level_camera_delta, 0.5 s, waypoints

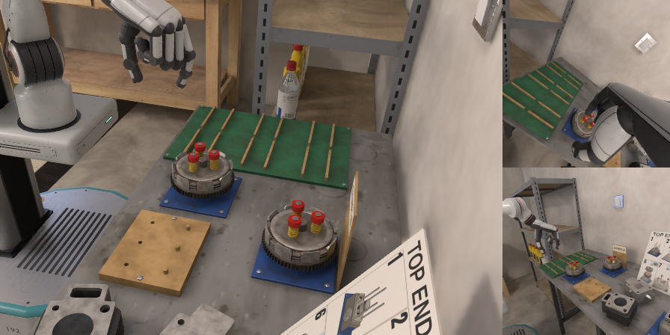R -166 353 840, 0 100 -1, 98 -1 -18, 45, tips 21 20 176, 22 112 177, 9 62 105, -14 57 93, -30 55 85. Camera 1374, 3 56 83, 100 -5 0

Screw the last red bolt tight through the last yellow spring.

done
